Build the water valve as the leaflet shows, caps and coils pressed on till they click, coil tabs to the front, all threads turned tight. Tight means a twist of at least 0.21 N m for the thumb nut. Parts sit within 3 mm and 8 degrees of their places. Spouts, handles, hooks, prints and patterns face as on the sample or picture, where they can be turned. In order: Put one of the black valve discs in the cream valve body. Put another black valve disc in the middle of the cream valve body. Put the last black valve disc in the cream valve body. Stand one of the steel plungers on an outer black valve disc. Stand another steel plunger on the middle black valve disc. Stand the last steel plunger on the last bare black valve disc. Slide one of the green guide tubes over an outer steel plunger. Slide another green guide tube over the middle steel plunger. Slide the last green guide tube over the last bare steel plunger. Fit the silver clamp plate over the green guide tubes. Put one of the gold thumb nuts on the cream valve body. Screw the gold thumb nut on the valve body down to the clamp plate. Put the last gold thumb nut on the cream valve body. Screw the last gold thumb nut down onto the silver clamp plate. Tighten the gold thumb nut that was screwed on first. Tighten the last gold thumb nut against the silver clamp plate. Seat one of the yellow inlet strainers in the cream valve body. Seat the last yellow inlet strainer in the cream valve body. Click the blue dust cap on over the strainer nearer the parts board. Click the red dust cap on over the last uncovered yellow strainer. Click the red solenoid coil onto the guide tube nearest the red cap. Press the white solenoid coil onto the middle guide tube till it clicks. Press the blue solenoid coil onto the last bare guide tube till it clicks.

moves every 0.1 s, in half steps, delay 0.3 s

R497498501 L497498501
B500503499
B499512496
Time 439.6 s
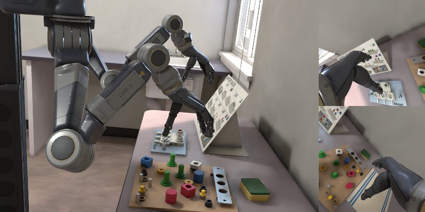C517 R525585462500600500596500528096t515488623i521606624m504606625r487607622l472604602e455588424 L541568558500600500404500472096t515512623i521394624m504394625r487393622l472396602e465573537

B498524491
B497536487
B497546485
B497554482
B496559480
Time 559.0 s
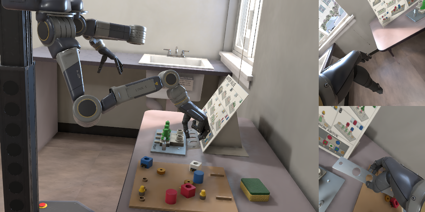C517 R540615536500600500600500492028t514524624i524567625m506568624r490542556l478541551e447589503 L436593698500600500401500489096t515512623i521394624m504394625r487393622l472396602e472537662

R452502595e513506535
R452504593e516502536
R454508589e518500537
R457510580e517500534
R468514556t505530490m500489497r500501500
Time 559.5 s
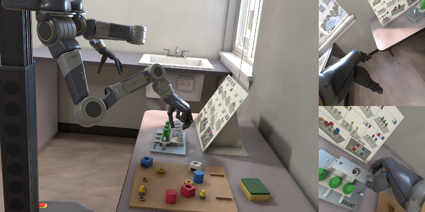C517 R527616563500600500600500492028t514524624i524567625m506568624r490542556l478541551e448592512 L436593698500600500401500489096t515512623i521394624m504394625r487393622l472396602e472537662

R481516533
R491510514
hold
hold
hold
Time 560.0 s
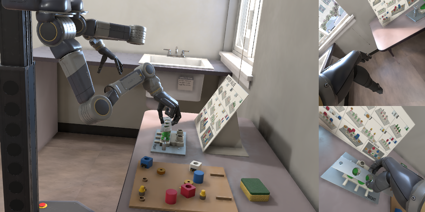C517 R517620582500600500600500493028t515525624i524568625m506569625r490543556l478541551e451593520 L436593699500600500401500489096t515512623i521394624m504394625r487393622l472396602e472537662

hold
hold
hold
hold
hold
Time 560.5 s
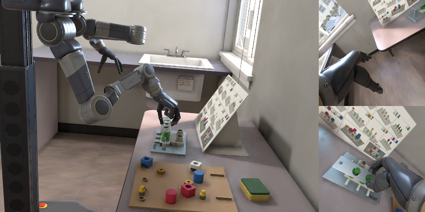C517 R517621583500600500600500493028t515525624i524568625m506569625r490543556l478541551e450593520 L436593699500600500401500489096t515512623i521394624m504394625r487393622l472396602e472537662

R499498497t506529489m499488496
hold
hold
hold
hold
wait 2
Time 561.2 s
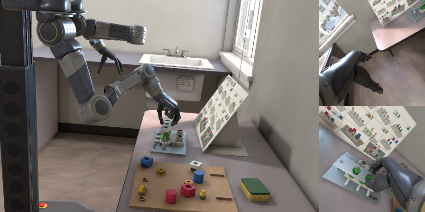C517 R517621582500600500600500493029t517525624i524568625m506568625r490543556l478541551e450593520 L436593699500600500401500489096t515512623i521394624m504394625r487393622l472396602e472537662

R499498497502500505500t503529489i498487496m500489496
R501498496504500512500
R506500496507498515500
R506502496509498516500
R503504497508498514500
R503506497505498510500
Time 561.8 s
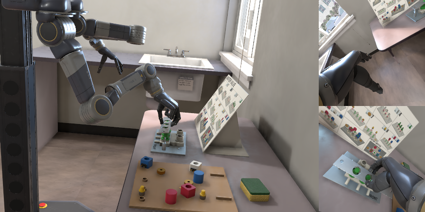C517 R517621582495600502600505493029t517525624i524568625m506568625r490543556l478541551e451593520 L436593699500600500401500489096t515512623i521394624m504394625r487393622l472396602e472537662

R501506498504498506500
R499504497503500503500t502529489
R499502497
hold
hold
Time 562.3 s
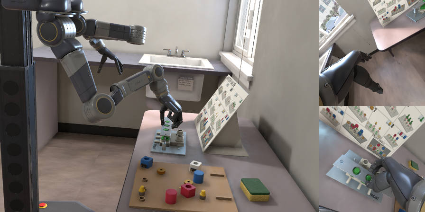C517 R518623582484598507599516495029t517525624i524568625m506568625r490543556l478541551e453592520 L436593699500600500401500489096t515512623i521394624m504394625r487393622l472396602e472537662

hold
hold
R498500499497502501500
R497502501496504500500
R499502502496506500500
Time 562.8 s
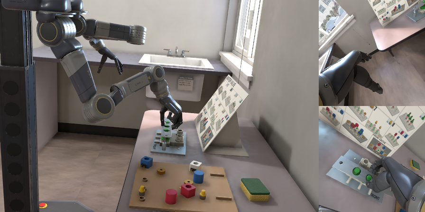C517 R518623582483598508598517495029t515525624i524568625m506569625r490543556l478541551e453592520 L436593699500600500401500489096t515512623i521394624m504394625r487393622l472396602e472537662

R498502499
R499500497
hold
R498498499
hold
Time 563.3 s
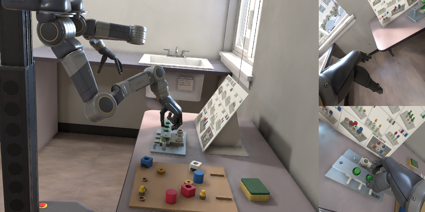C517 R518624582483598506598518491029t515525624i524568625m506569625r490543556l478541551e454591521 L436593699500600500401500489096t515512623i521394624m504394625r487393622l472396602e472537662

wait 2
R498498499500502500500
R498498499500504500500
hold
R499498497
R499502497
R496504499
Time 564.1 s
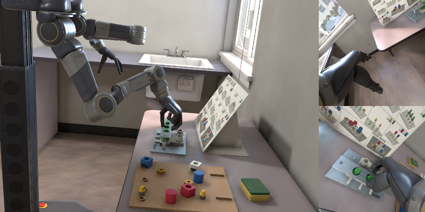C517 R518625582483598506598518490029t515525624i524568625m506569625r490543556l478541551e454591522 L436593699500600500401500489096t515512623i521394624m504394625r487393622l472396602e472537662

R496504499
R498504499
R498504499
Rt505529489i498488497
R499498497
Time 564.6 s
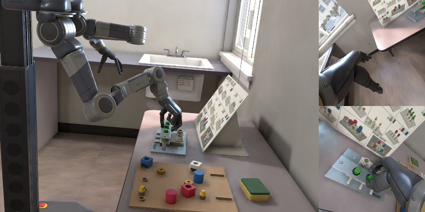C517 R518626582483598506598518490029t515525624i524568625m506569625r490543556l478541551e454592522 L436593699500600500401500489096t515512623i521394624m504394625r487393622l472396602e472537662

hold
hold
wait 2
R501502498
R501504498
R499506497
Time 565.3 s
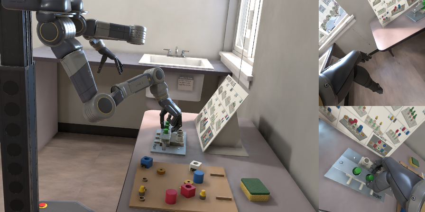C517 R518627582483598506598518490029t515525624i523569625m506569625r490543556l478541551e453592522 L436593699500600500401500489096t515512623i521394624m504394625r487393622l472396602e472537662

R498506499
R498508499
R498508499
R499508497
R499504497
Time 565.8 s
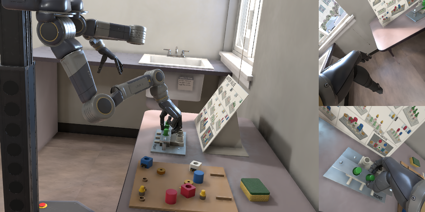C517 R518629582483598506598518490029t515525624i523568625m507569625r490543556l478541551e453592522 L436593699500600500401500489096t515512623i521394624m504394625r487393622l472396602e472537662

hold
hold
R498500499t504522493i499490498m499491497
R498502499t501508498i500497499m500497499
R498500499499500497500t500499500i500501500m500501500
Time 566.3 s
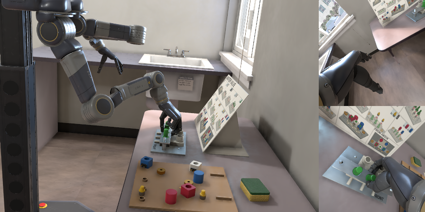C517 R518630582483598506598518490029t515525624i523568625m507569625r490543556l478541551e452593522 L436593699500600500401500489096t515512623i521394624m504394625r487393622l472396602e472537662

R496498499498500495500t500498500i500502500m500502500
R494498500497500490500t500496500i500503500m500503500
R494500500496498488500t500495500i500505500m500505500e492502493
R494500498496498488500t500488500i500511500m500511500r500498503l500499501
R494502498496498488500t500491500i500508500m500508500r500497504l501498505
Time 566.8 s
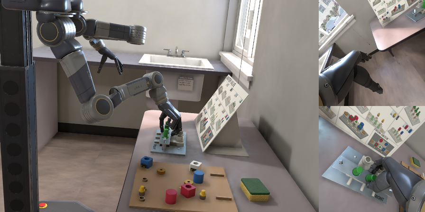C517 R518631582486599505598515490031t515524624i523570625m506571625r490543556l478541551e451593522 L436593699500600500401500489096t515512623i521394624m504394625r487393622l472396602e472537662

R492504499496498488500r500500505l500499504
R494504500496498488500r500500503l500499503
R496504500r500500502l500500502
R496502499499498497500r500500502
Rr500500502l501500502
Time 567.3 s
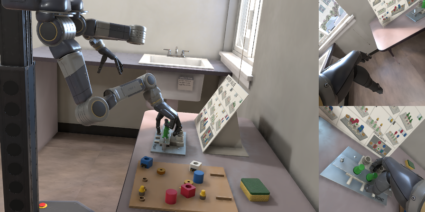C517 R517632582497600501600503491053t515513624i523580625m506581625r490541561l478540555e448595521 L436593699500600500401500489096t515512623i521394624m504394625r487393622l472396602e472537662

Rr500500502
Rr500500502l500500502
Rt500501500r500500502l500500502
hold
Rr500499501
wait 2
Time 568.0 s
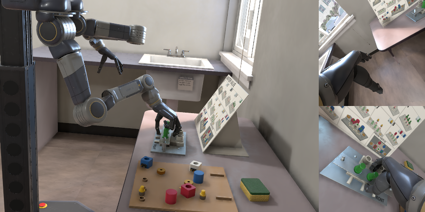C517 R517632582500600500600500492053t515513624i524580625m506581625r490541566l478539560e446595520 L436593699500600500401500489096t515512623i521394624m504394625r487393622l472396602e472537662

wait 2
Rt500505500i500495500m500495500
hold
Rt500505500i500495500m500495500
Rt500504500i500495500m500495500
Ri500495500m500495500
Rt500499500i500495500m500495500
Rt500504500i500498500m500498500
R498500499t501517497i499494499m500494498r500500498l501500498
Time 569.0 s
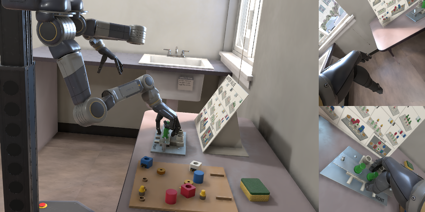C517 R517632582500600500600500492041t515518624i523574625m506574625r490540566l478539560e446595520 L436593699500600500401500489096t515512623i521394624m504394625r487393622l472396602e472537662

Rt502528493i499489497m499490496r500500497
Rt503530491i499486496m499487495r500500497l501500497
Rt503530491i499484496m499485495r500500497
Rr500500497l501500498
Ri498484496r500500497l500500498
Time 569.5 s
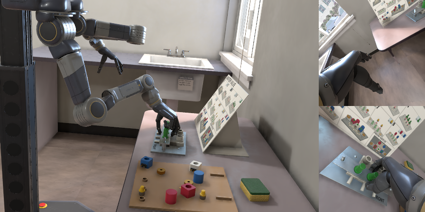C517 R517632582500600500600500492036t515520624i524572625m506572625r490540564l479539558e446595520 L436593699500600500401500489096t515512623i521394624m504394625r487393622l472396602e472537662

Rr500500497l500500498
hold
R499496497r500501497l500501498
R502494494
R504494495
R501494496r500501499l500501498
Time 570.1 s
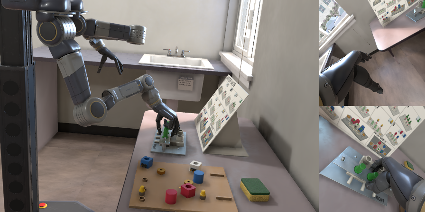C517 R517632582500600500600500492036t515520624i524571625m506572625r490540559l479539554e446595520 L436593699500600500401500489096t515512623i521394624m504394625r487393622l472396602e472537662

R498496499
R492496505
R491498507r499501499
hold
R496498500
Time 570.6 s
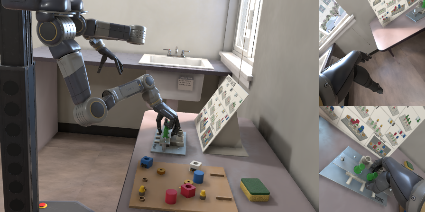C517 R517632582500600500600500492036t515520624i524571625m506571625r490541557l478541551e446595520 L436593699500600500401500489096t515512623i521394624m504394625r487393622l472396602e472537662

R499498497
R501500496
R500502496
hold
hold
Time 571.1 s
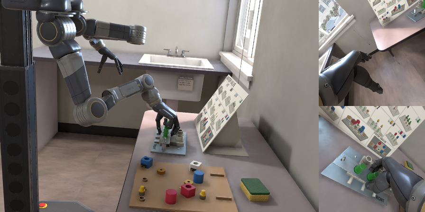C517 R517632583500600500600500492036t515520624i524571625m506571625r490542556l478541551e446595521 L436593699500600500401500489096t515512623i521394624m504394625r487393622l472396602e472537662

R498500499
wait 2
Rt501516497i499492499m500492498
R499498497t500499500i500499500m500499500
Rt500498500i500501500m500501500
Rt500498500i500503500m500503500
R498498499t500498500i500504500m500504500
Rt500496500i500506500m500506500r500499502l500499501
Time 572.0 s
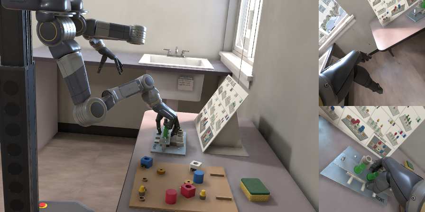C517 R517632582500600500600500492038t515519624i524572626m506572626r490542556l478541551e446595521 L436593699500600500401500489096t515512623i521394624m504394625r487393622l472396602e472537662

Rt500497500i500504500m500504500r501497503l501497503
Rt500499500r500499506l501498505
R499496497r500500504
R498486489r500500503
R496476477t500505500i500496500m500496500r500500505l500500504
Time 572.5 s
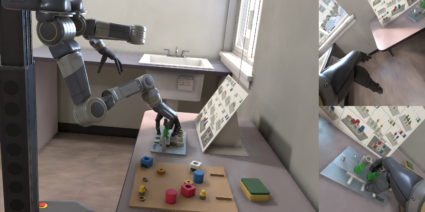C517 R517632582500600500600500492049t515514624i524578626m506578626r490541558l478540552e446595521 L436593699500600500401500489096t515512623i521394624m504394625r487393622l472396602e472537662

R495474451t501506499i500497499m500497499r500500504
R494474425501498498500t500503500i500497500m500497500
R493480410t500505500i500497500m500497500e443516470
R491486403500498500500t501511498i499494499m500494498r500500498l501501498
R492492401t500503500i500498500m500498500r500500501l501500500
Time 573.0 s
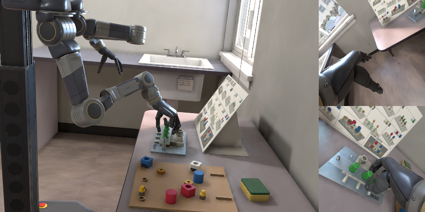C517 R517628577500600500600500492043t515518624i524575625m506576625r490540565l478539559e443596518 L436593699500600500401500489096t515512623i521394624m504394625r487393622l472396602e472537662

R492496401500498500500t500496500i500502500m500502500r500500501
R492498401t499493501
R492500401e455506507
R493502399e466504504
R493502399500498500500
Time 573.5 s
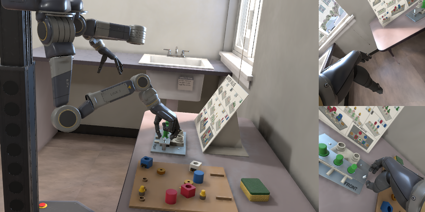C517 R515625551500600500600500494034t515523624i523572625m506572625r490540566l479539559e424601515 L436593698500600500401500489096t515512623i521394624m504394625r487393622l472396602e472537662

R491506398
R492510401497498501500
R493518410
R493524423500498500500
R494526447
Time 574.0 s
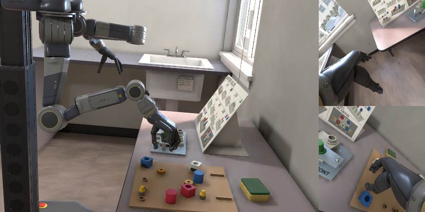C517 R513625523500600501600500495040t515519624i523574625m506574625r490540566l479539559e415603518 L436593698500600500401500489096t515512623i521394624m504394625r487393622l472396602e472537662

R496524471
R497514490
hold
hold
hold
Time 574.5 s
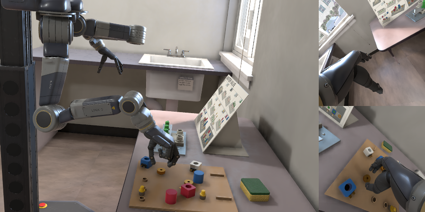C517 R512632506500600500600500497040t515519624i523574625m506574625r490540566l479539559e413603517 L436593698500600500401500489096t515512623i521394624m504394625r487393622l472396602e472537662

R498500499
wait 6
R500510500500498500500
R500520500
R499522502e495500502
R498520499e495500502
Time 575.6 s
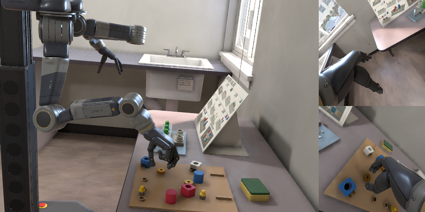C517 R512632505500600500600500497040t515519624i523574625m506574625r490540566l479539559e413603518 L436593698500600500401500489096t515512623i521394624m504394625r487393622l472396602e472537662

R498512499e497500503
hold
R498500499
Rt500504500i500497500m500497500
Rt500505500i500496500m500496500
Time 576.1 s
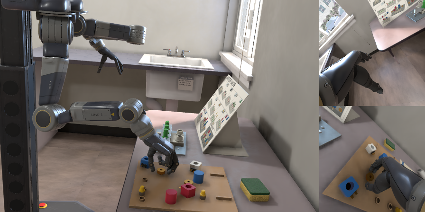C517 R512638506500600500600500498040t515519624i523574625m506574625r490540566l479539559e412603519 L436593698500600500401500489096t515512623i521394624m504394625r487393622l472396602e472537662

Rt500505500i500496500
Rt500504500i500496500m500496500
Rt500504500i500496500m500496500
Ri500496500m500496500
Rt500504500i500496500m500496500
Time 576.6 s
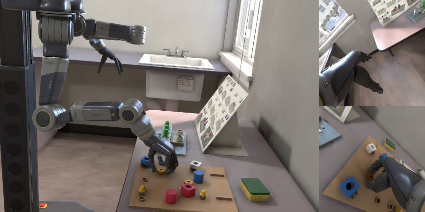C517 R512638506500600500600500497031t515524624i523570625m506571625r490540566l479539559e412603519 L436593698500600500401500489096t515512623i521394624m504394625r487393622l472396602e472537662

Rt500499500i500496500m500496500
Rt500501500i501500500m500501500
Rt501509498i500498499m500498499r500500499l500500499
Rt502517496i499495499m500495498r500500497l500500498
Rt502520494i498491497m500491497l501500497
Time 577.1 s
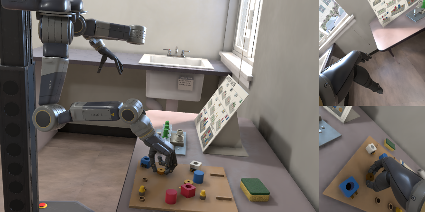C517 R512638506500600500600500498024t515526625i524565625m506566625r490540566l479539559e412603519 L436593698500600500401500489096t515512623i521394624m504394625r487393622l472396602e472537662

Rt501517494i498490497m500490496r500500497
Rt501518495i499489497m500489496r500500497l501501497
Rr500500497
Rr500500497l500500498
Rt502519494i498491498r500500497l500500498
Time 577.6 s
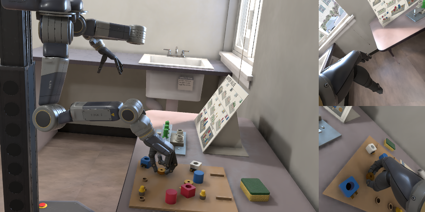C517 R512638506500600500600500498021t515530624i523565625m506566625r490540563l479539556e412603519 L436593698500600500401500489096t515512623i521394624m504394625r487393622l472396602e472537662

R498496499
R497480501
R498464506i499491497r500501498l500501499
R500454517500490500500
R500450528500478500500
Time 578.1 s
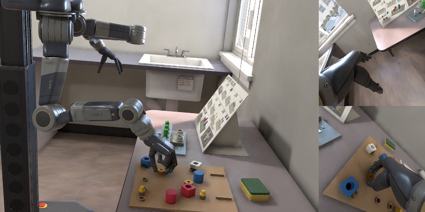C517 R512637506500600500600500498021t515529624i524564626m507565625r490540559l479540553e412603519 L436593698500600500401500489096t515512623i521394624m504394625r487393622l472396602e472537662

R499456536500470500500r499501499l500501499
R499468542500466500500
R499476553500464500500
R502480563500462500500m499491497r500502499e520488465
R501486571500462500500e523488468
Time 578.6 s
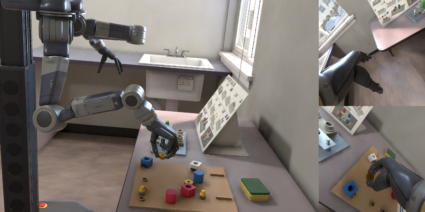C517 R512625513500600500599500515021t515529624i524564625m507565625r490541557l478541551e414601513 L436593698500600500401500489096t515512623i521394624m504394625r487393622l472396602e472537662

R501492577502464501500e526488476
R502496591502466501500e533490485
R503498601501468498500e538490489
R502498597501468498500
R503498584502466501500
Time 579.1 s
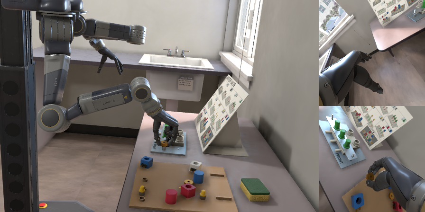C517 R513622532500600500588501548021t515529624i524564625m506566625r490543556l478541551e420598505 L436593698500600500401500489096t515512623i521394624m504394625r487393622l472396602e472537662

R502498563502466501500
R501498539501468498500
R499498519501476498500
R497498507503484499500
R497498501502492501500
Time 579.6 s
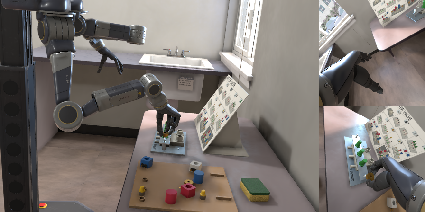C517 R514622555500600500568501574021t515529624i524564625m506566625r490543556l478541551e432595502 L436593698500600500401500489096t515512623i521394624m504394625r487393622l472396602e472537662

R498498499500498500500
hold
hold
hold
hold
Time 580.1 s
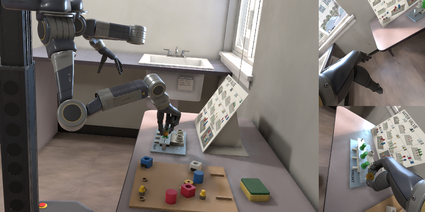C517 R514621556500600500560500580021t515529624i524564625m506566625r490543556l478541551e436593500 L436593698500600500401500489096t515512623i521394624m504394625r487393622l472396602e472537662

hold
R499500497
R499504497
R498508499
R498508499
R498510499
R498510499
R498510499
R498510499
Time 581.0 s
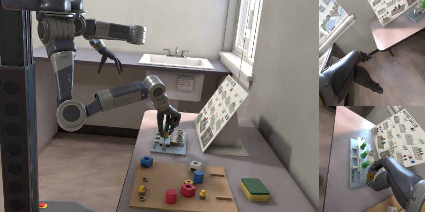C517 R514623556500600500560500580021t515529624i524564625m506566625r490543556l478541551e435593501 L436593698500600500401500489096t515512623i521394624m504394625r487393622l472396602e472537662

R498510499
R498508499
R498508499
R498510499
R498508499
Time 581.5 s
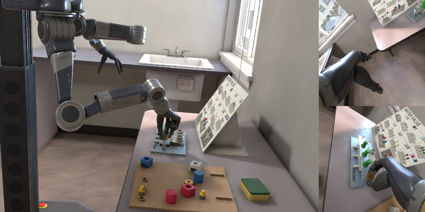C517 R514626556500600500560500580021t515529624i524564625m506566625r490543556l478541551e434594501 L436593698500600500401500489096t515512623i521394624m504394625r487393622l472396602e472537662

hold
hold
R498502499
hold
hold
